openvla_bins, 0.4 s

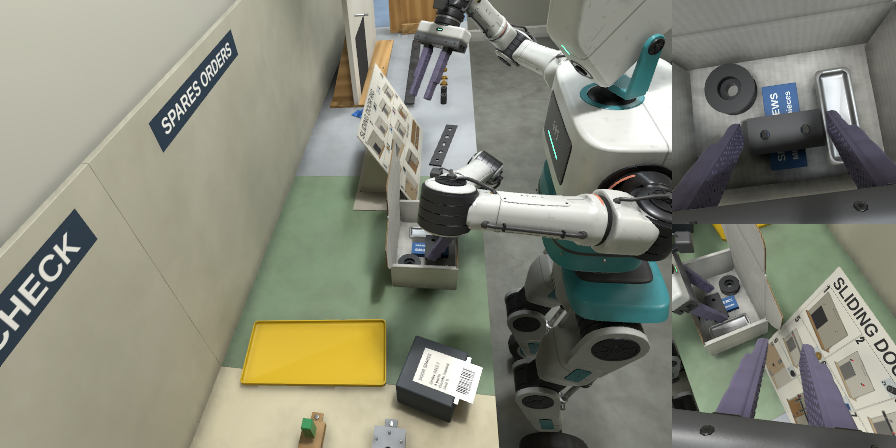R 220 -339 1131, -32 91 26, -71 -41 57, 34. L 252 45 1133, -27 64 72, 18 -70 69, 87. Base. Camera 891, -14 -71 -69

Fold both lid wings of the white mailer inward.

128 128 128 128 128 128 67 123 89 90 129 138 135 174 128 128 128
